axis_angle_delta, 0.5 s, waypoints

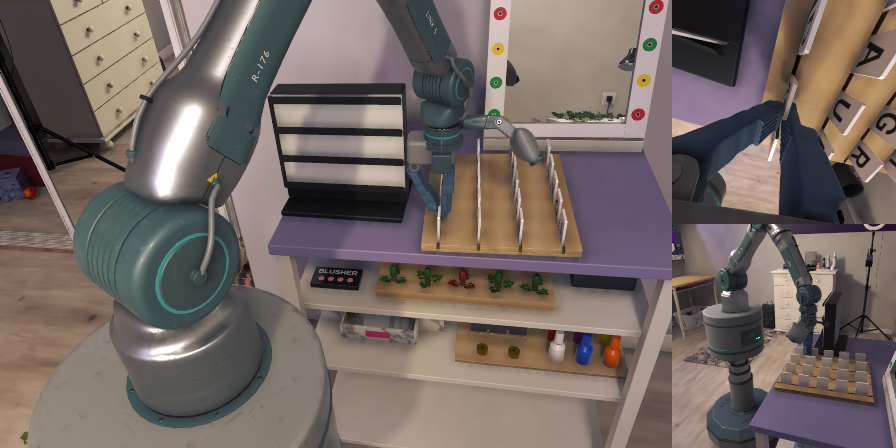R 572 -28 45, 0 1 -100, 44 -90 -1, 3. Camera -179 -437 638, 60 54 -58, 61 -79 -11

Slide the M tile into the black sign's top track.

position: 0.5 -0.7 5.7; rotation: -0.04 -0.03 1.00 7.4; gripper: 0.0
